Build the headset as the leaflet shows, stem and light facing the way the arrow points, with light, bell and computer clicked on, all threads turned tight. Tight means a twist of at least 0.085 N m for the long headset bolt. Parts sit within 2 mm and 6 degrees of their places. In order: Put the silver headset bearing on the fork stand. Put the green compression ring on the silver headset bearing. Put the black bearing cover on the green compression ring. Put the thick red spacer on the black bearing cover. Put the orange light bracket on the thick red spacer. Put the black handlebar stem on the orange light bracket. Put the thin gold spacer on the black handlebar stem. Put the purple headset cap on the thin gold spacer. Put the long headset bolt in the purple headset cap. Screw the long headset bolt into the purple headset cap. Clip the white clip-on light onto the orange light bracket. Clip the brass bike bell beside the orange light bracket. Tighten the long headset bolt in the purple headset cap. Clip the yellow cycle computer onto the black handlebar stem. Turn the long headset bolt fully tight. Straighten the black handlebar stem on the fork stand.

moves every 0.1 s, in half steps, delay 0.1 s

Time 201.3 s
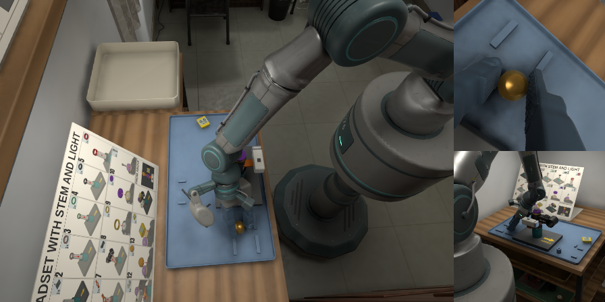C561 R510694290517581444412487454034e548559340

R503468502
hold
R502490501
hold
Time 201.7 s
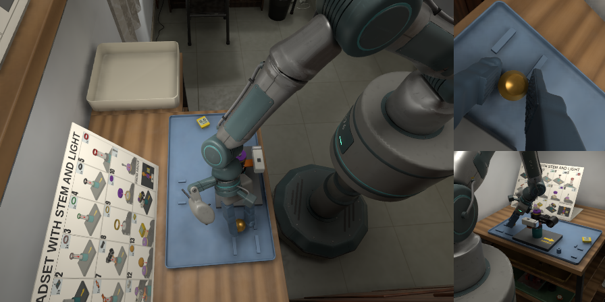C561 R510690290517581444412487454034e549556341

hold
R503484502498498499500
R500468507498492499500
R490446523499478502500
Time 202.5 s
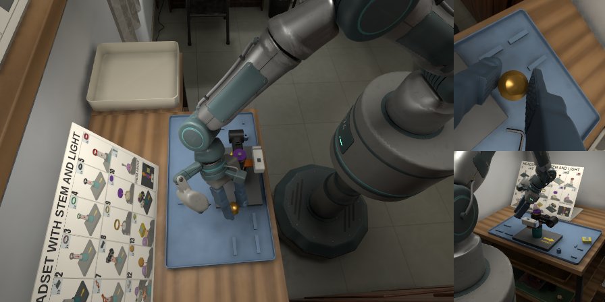C561 R505674301535581453434486426034e549554347

R469458581502436499500
R466462585500436500500
R465466587500440500500
R464474586500448500500
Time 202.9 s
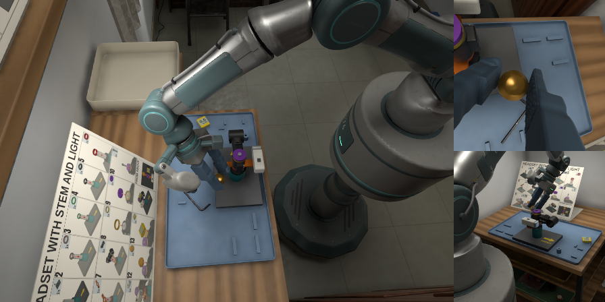C561 R497666319552581474474486405034e543562350

R466484576502458500500
R481502548502476500500
R495518520500490500500
R502516504
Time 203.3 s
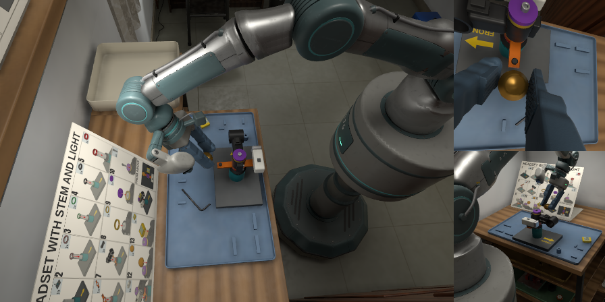C561 R492667330557581485493487401034e540570352

hold
hold
hold
R520498500
R536498501
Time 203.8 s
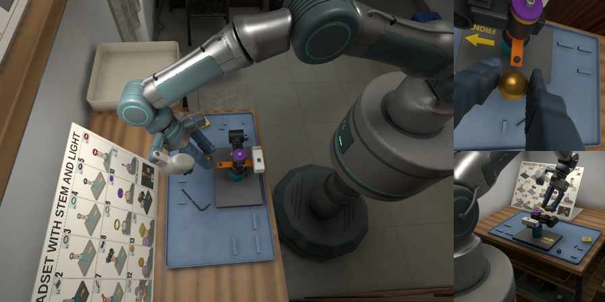C561 R492668330556581485493486401034e540569352

R548498500
R550502500
R534508499
R514514501
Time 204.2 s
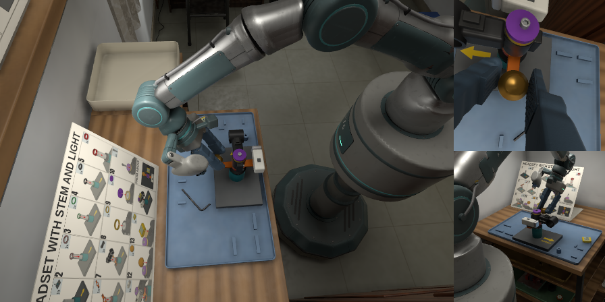C561 R501668329556581485493486401034e544562351

R504516502
R502510502
R502502500
hold
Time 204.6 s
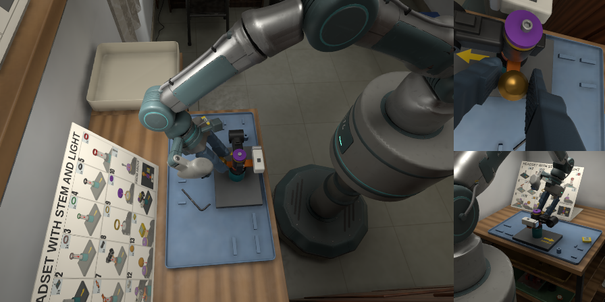C561 R501672329557581485493486401034e543563351

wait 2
R502500502
hold
R504504502
hold
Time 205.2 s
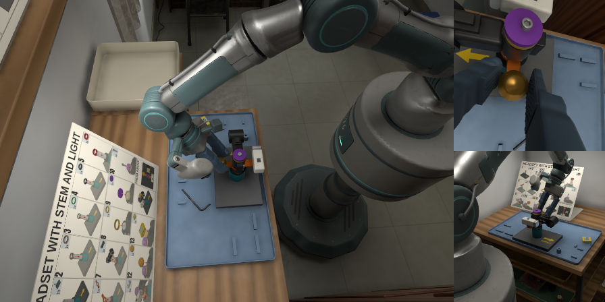C561 R501672329557581485493486401034e543564351

R504504502
hold
hold
R504506500
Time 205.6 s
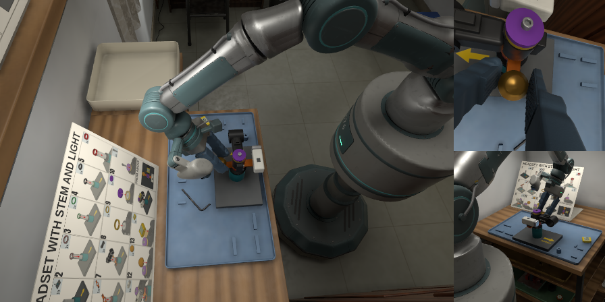C561 R501672329557581485493486401034e542564351

R506510500
R508516501
R510522501
R510524501
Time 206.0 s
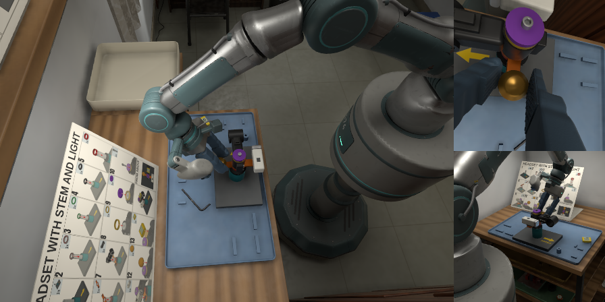C561 R501672329556581485493487401034e542564351

R510526499
R510526499
hold
hold
R510520501
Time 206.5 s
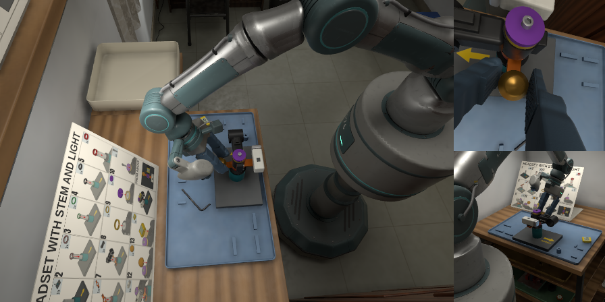C561 R501672329556581486493487401034e542565351

R508516501
R506510500
R506502500
R504498500
R504494502
hold
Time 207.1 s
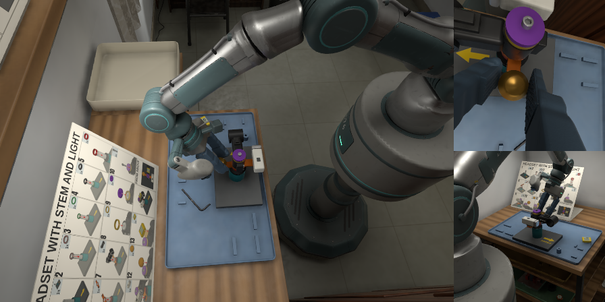C561 R501672329556581485493487401034e543564351

hold
hold
hold
hold
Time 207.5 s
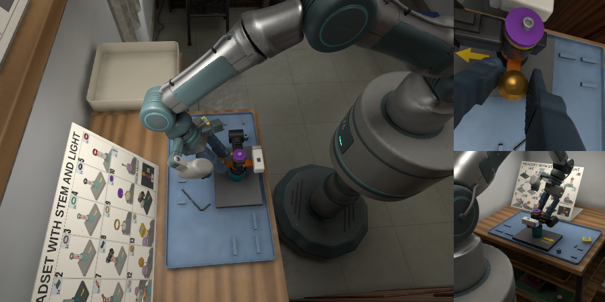C561 R501672329556581485493486401034e543563351

hold
R504494502
hold
hold
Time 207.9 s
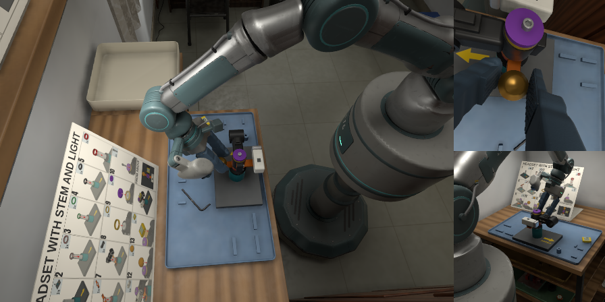C561 R502672329556581485493486401034e543563351

hold
R504500500
R504504500
R506508501
R508514501500500500500
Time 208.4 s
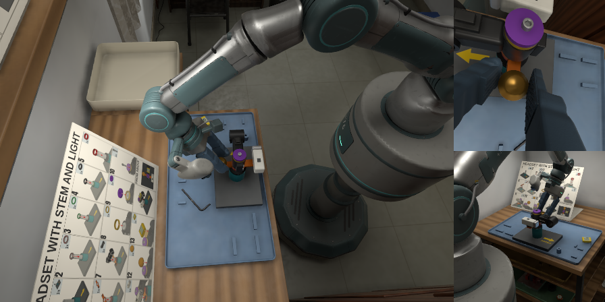C561 R501672329556581485493487401034e543564351

R510518501
R512522501
R512526501
R512528501
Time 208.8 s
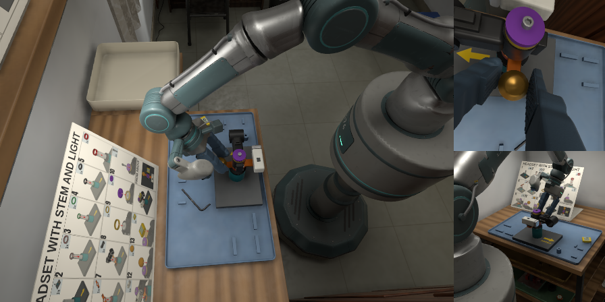C561 R501672329556582486493487401034e542564351

hold
R514528501
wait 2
R512524501
R510518501
R510510501
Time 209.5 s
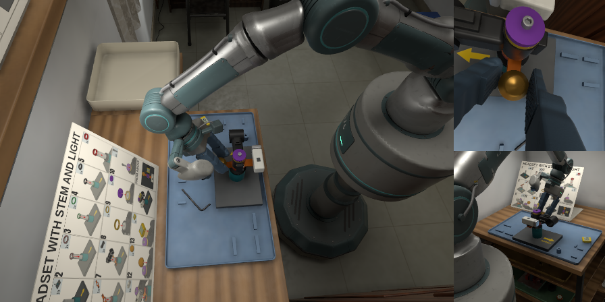C561 R501672329556582486493488401034e542564351

R508502503
R506496502
R506492502
hold
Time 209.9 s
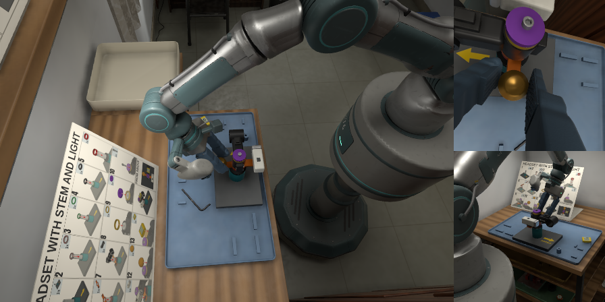C561 R502672329556581485493487401034e543563351

hold
hold
R504494502
hold
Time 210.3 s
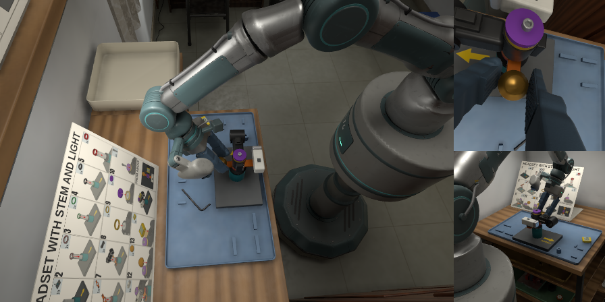C561 R502672329556581485493486401034e543563351

hold
hold
R504490500
R504486500
R502492500
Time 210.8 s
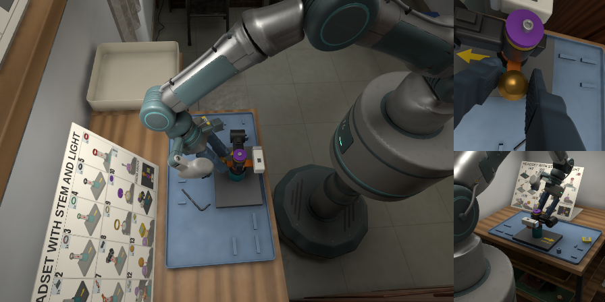C561 R502671329556581485493486401034e543562351

R502496500
R504502500
R504506500
R504508500
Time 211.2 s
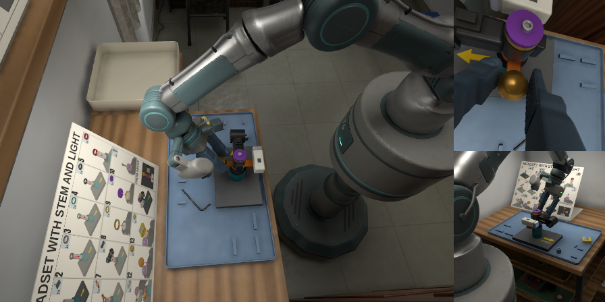C561 R502671329557581485493487401034e543563351

R506508502
R506508502
hold
hold
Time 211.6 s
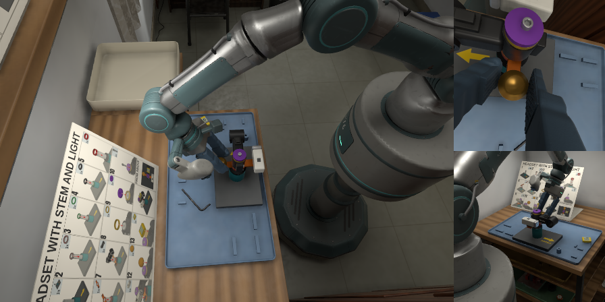C561 R501672329557581485493487401034e543564351

hold
R508510501
R508514501
R510518501
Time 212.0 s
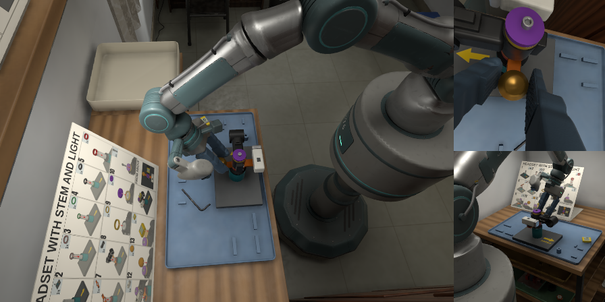C561 R501672329557581486493487401034e542564351

R510522501
hold
R512522501
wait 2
R510518501
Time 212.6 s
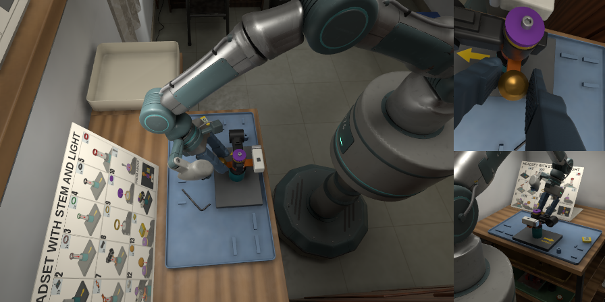C561 R501672329556581486493488401034e542564351

R510514501
R508508503
R506502502
R506498502
R506496502
R504496502
